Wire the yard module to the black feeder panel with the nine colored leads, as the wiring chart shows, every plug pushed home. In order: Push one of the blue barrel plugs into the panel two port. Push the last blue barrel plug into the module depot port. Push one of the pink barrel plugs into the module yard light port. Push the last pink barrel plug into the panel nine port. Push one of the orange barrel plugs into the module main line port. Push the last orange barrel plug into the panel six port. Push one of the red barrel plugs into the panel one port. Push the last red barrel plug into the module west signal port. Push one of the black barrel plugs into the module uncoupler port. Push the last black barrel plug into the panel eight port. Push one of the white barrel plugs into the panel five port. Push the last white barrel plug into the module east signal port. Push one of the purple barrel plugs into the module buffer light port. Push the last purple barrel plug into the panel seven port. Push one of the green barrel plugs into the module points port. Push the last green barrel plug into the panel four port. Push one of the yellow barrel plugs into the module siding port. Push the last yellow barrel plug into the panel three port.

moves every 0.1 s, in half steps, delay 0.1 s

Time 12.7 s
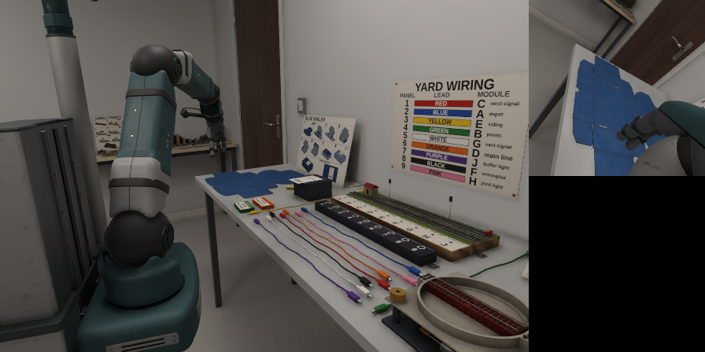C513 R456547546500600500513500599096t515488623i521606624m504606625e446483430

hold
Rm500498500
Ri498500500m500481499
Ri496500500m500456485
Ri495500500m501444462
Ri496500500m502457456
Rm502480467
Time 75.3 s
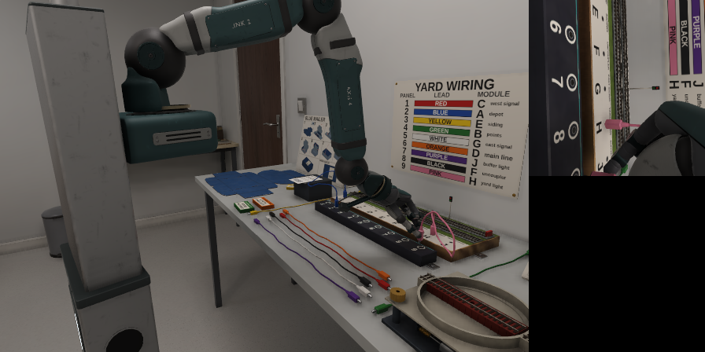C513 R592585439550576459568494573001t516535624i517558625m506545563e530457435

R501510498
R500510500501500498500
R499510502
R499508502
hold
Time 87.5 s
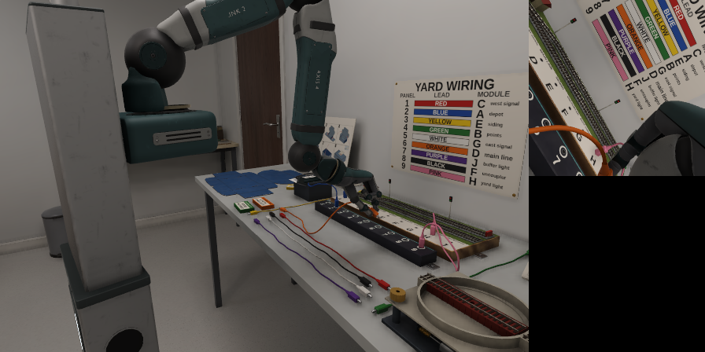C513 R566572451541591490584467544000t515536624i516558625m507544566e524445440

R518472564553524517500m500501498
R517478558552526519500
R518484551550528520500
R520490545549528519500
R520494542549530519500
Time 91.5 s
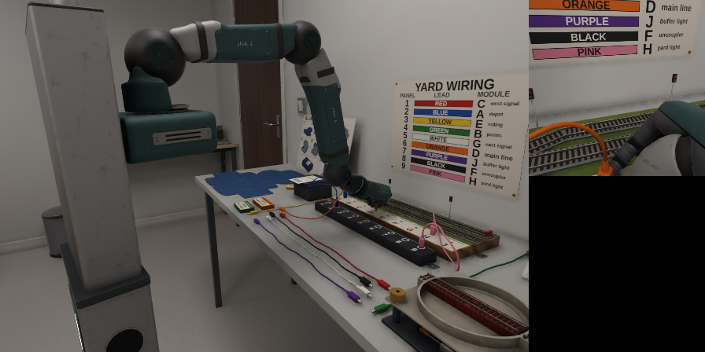C513 R587589503519575563597494477000t516536624i516557625m507545563e524470461

R500514500
R498516499
R498518499
R500518500
R499520502
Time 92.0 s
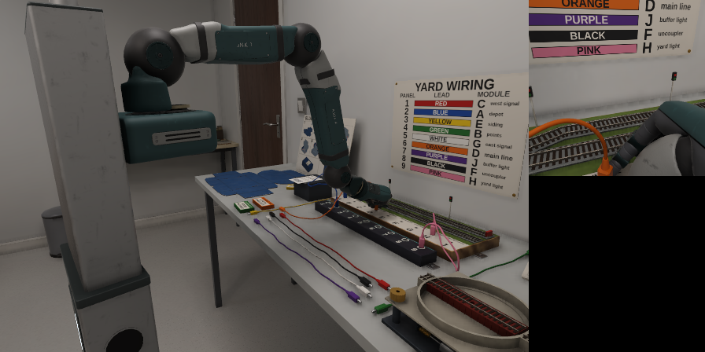C513 R587590503520575563597494477000t518537624i516558625m507545563e524471461

Rt498519493i504480492
hold
R500512500
hold
hold
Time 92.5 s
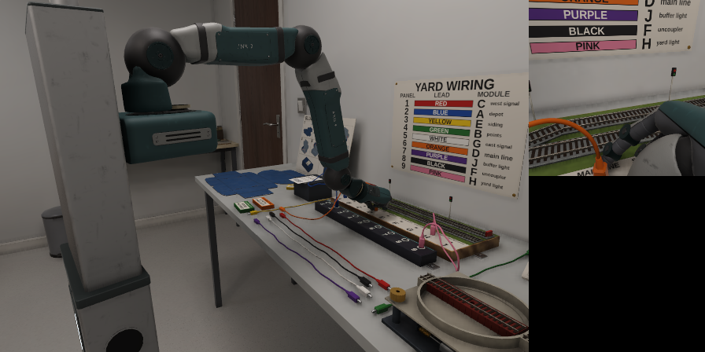C513 R587592502519575563597495477000t518536624i527556625m507545563e524472461

R501506506
R501504506t499510497i493485494
R501500506t501500500i499500500
R499496502t501498500i502502500
R498492493t501497500i503502500
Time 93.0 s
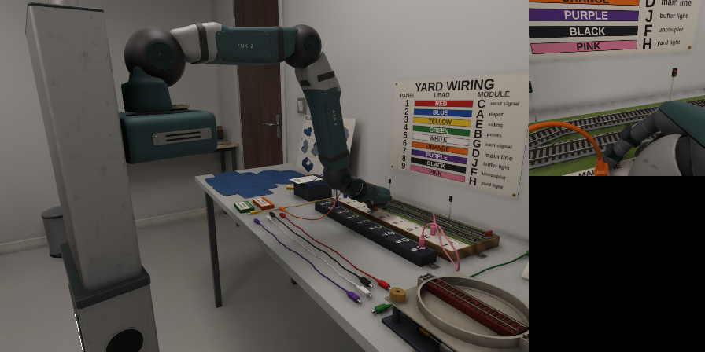C513 R587591503519575563597495477000t517536624i525558626m507545563e524472461

R495474481500502500500
R489450463500506500500m500500501
R482428446500508500500t499499500i495502500m500499505
R475412439500508500500t498499500i492502500m500499506
R456410449i492502500m499500506
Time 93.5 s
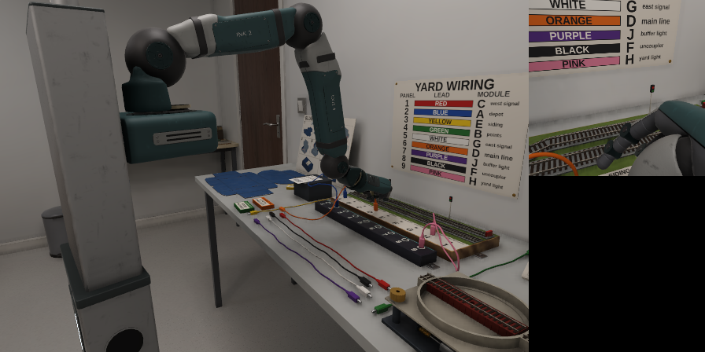C513 R584580494522575562596495473004t517533624i525560626m507544565e524461458

R432416473497498500500i494501500m499500506
R411434508496488502500m499500505
R401458543495480503500i497501500m500500504
R395486562492474504500
R393510565486470504500
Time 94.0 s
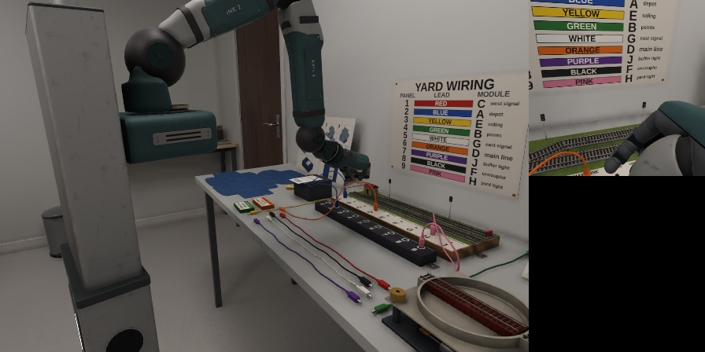C513 R564563493516578561598495481005t516532624i517562626m506544573e516439457

R396530565482466506500i499500500
R400548563479464506500
R406562565481464505500
R413566569486466504500
R419566571490470502500
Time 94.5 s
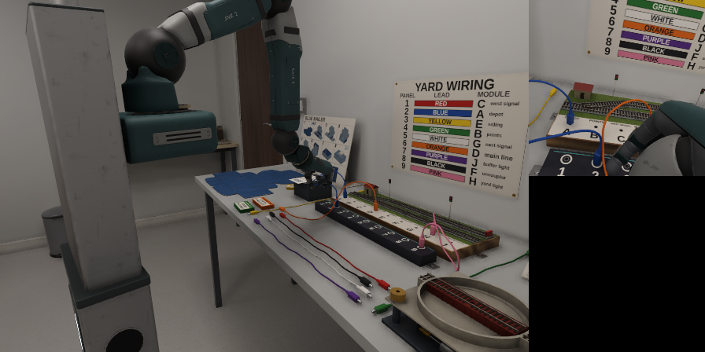C513 R538574508496587549599498512006t516532624i516562626m506544574e508441471

R422564571494472501500
R433556564497476500500
R447544550497482500500
R466528532499488502500
R483512515
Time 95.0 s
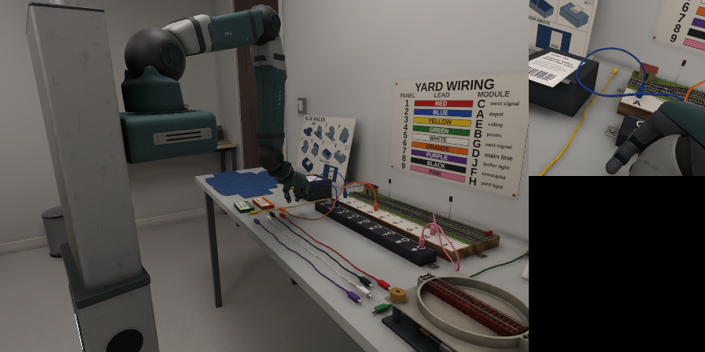C513 R522588522486589543595499531006t516532624i516562626m506544574e501454485

hold
hold
hold
R488510518500494500500
R477522535498488499500
R470530543498486499500
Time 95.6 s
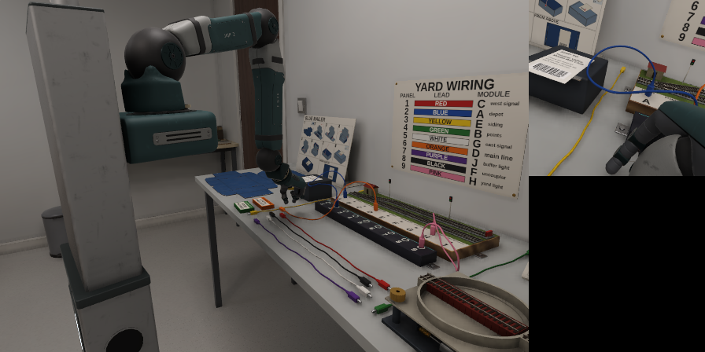C513 R519590525484589543594500535006t516532624i516562626m506544574e499457488

R473534540497488500500
R483534525
R492528509500498500500
R499516502
R500506500
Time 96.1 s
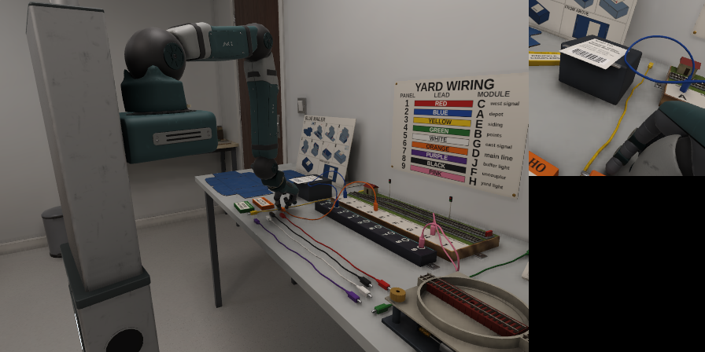C513 R514598533481590540591500542006t516532624i516562626m506544574e496464493

hold
hold
Rt499503501i500494500
hold
Rt499504500i500493499
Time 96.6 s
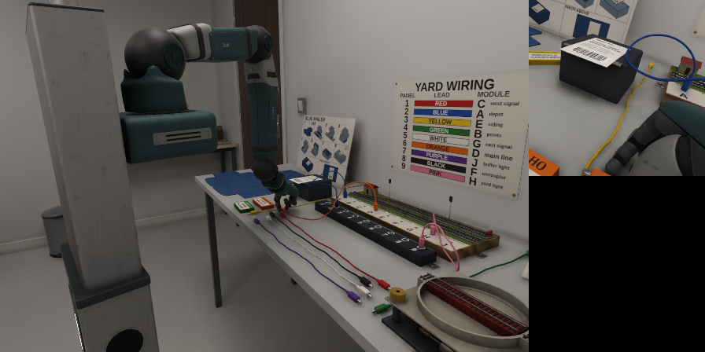C513 R514599533482590540591500542004t516533625i516560626m506544574e496465493

Rt499502499i500497499
R498504499506504502500
R500504497516514505500m500500499
R499506494525522510500
R499508492534526512500t500502500
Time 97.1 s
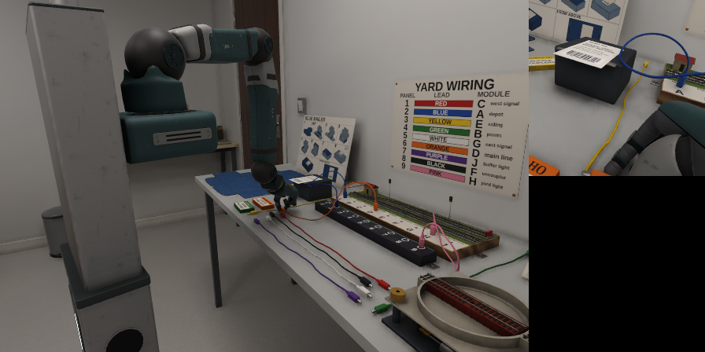C513 R514599533482586548593500536002t515534624i516558626m506544574e496467493

R499508492540526512500
R499510492542526511500
R499510492542522508500
R499510492542518506500
R499508494533512504500
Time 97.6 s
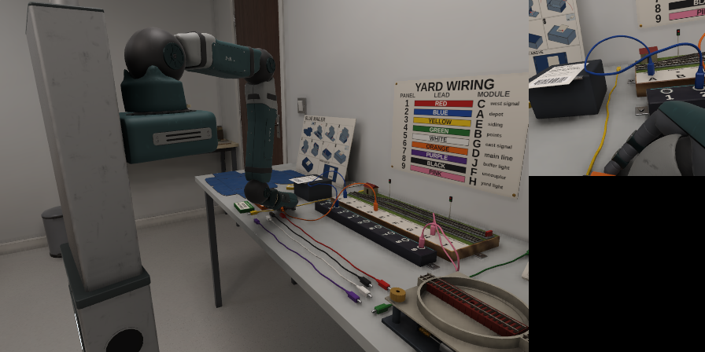C513 R513599533488562577599500515002t516534625i516558626m506544573e497480493

R500506497517506504500
hold
R501502498
R501502498500500500500
R504482498498500499500t499506498i501494498m500500499
R505448497t500510497i502490497m500500497
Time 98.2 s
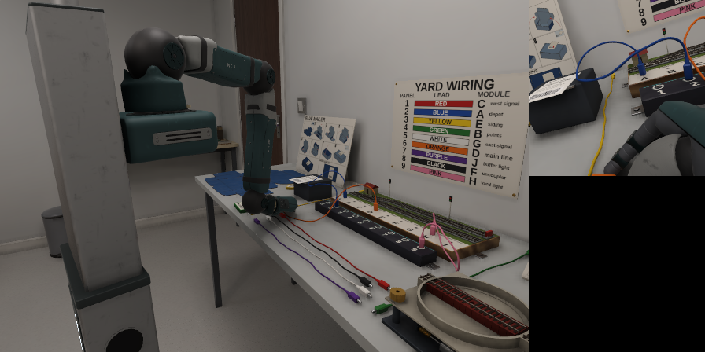C513 R513600532491553584599500511002t516534625i516558626m506544573e497487493

R518424481489498488500t500509497i501491497
R539422455473496473500t500507498i501492498m500500497
R557430436462494461500t500508497i501492497m500500497
R565436429456492459500t501509497i502491497m500500497
R565438429455490461500t501510497m500500497
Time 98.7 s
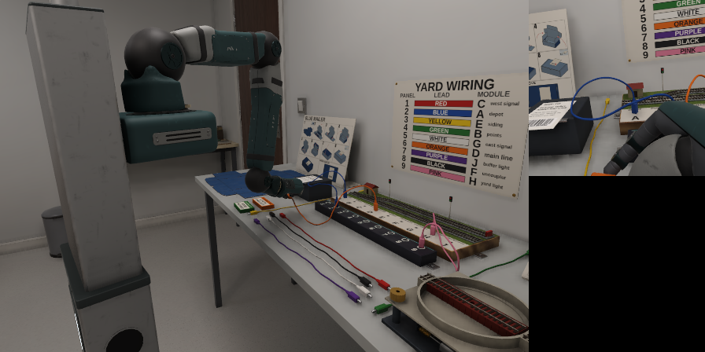C513 R521584524499567574598485515001t515535624i516557626m506544569e503467488

R563442432451488462500m500500497
R559448437449486464500i501491497m500500497
R557454443450482467500m500500497
R549462452450480470500t501509497i501492497m500500497
R543468460450476470500i501491497m500501498
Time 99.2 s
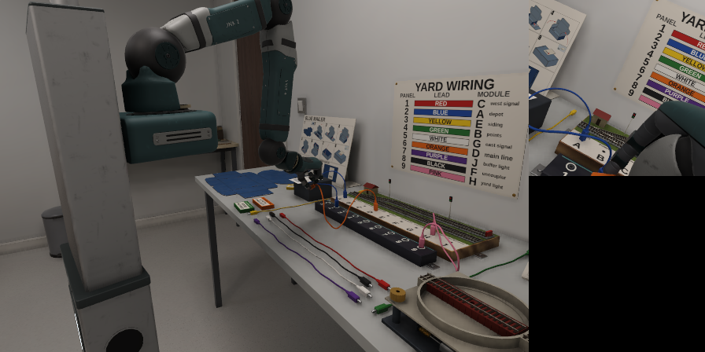C513 R536571507517588544587466535001t516535624i516557626m506544565e508446473

R535476467452472471500i501492497
R529482474452470474500t501506499i501495499
R524488481452468474500t501505499m500499501
R519492487453466475500t501504499i501496499m500499503
R513498490455464476500t500505499i500495498
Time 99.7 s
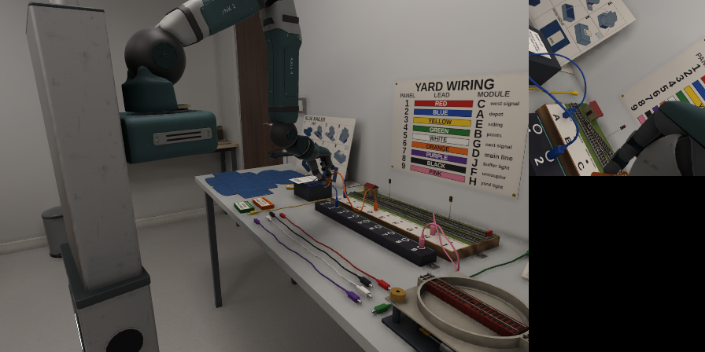C513 R547564496537593506563470572002t516535624i516558626m506545563e507435466

R513500493455464476500t500504499m500500503
R525508482456468477500
R547520464460476480500
R570532446469492488500
R584540434484508495500
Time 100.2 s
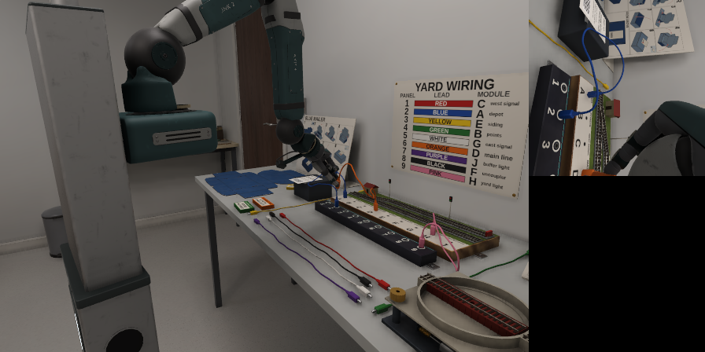C513 R554566491557581485534494594002t516534625i516557625m507544567e508435464

R585546430494516498500t500506498i501494498
R581550435498520499500t500507498i501493498m500500499
R562554450500516500500t500508498m500500498
R533556472t500509497i501492497
R509544489t501510497i502491497m500500498
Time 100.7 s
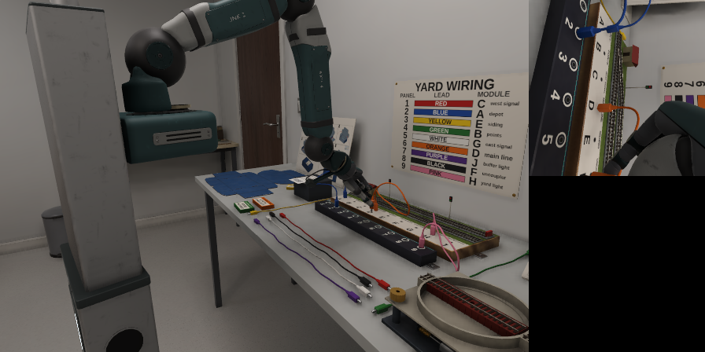C513 R575578475556578472544500590001t516534624i516557626m507544566e520448456

R500522497m500501498
Rt501507498i501493498
R500500500t500504499i500496499m500500501
Rm500499502
Rm500499503
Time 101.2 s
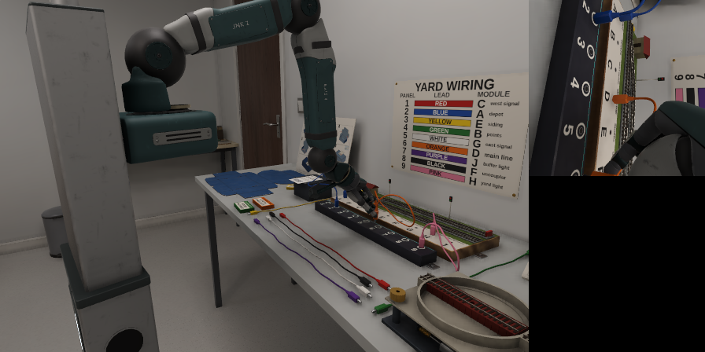C513 R576584474556578471545500589002t516535624i516558626m507545564e522453456

hold
hold
R505506497502500494500
R509510495503502490500
R509512495
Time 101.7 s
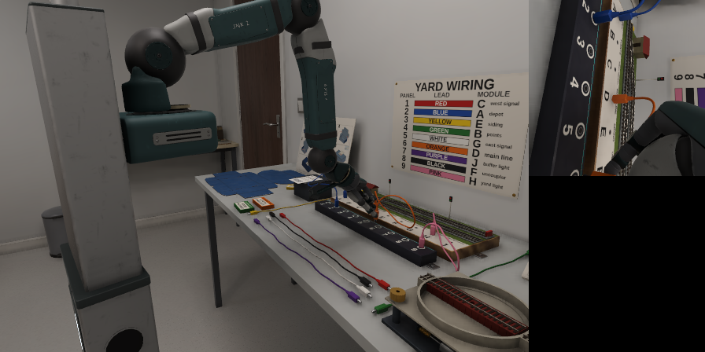C513 R576584473557577472545499589001t516535624i516558626m507544567e523454456

R507512498501500496500
R503510500
R500510500
R497510500
R497508500
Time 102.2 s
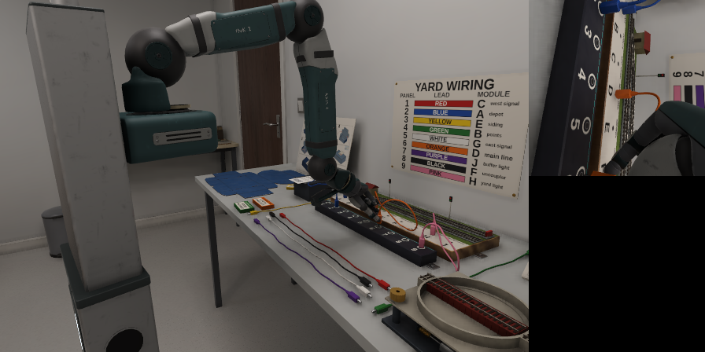C513 R578587473560575472546496589001t516535624i516558626m507544567e524458455

hold
Ri501494499m500500501
R502502501t502506498i501493498
Rm500500499
Rt502508498i501492497m500500498
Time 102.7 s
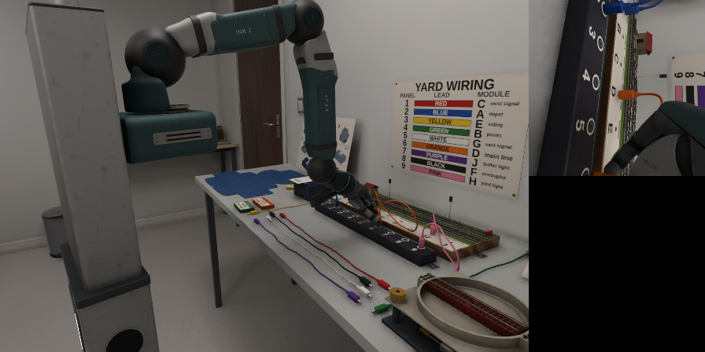C513 R577588473560575473546496589001t515535624i516558626m507544567e524459456

Rt502509498i502491497m500500497
R498504499503502500500t502513496i502487495
R498504499507504498500t502515495i502486495m500501498
R498506499508504496500
R498508499508504494500
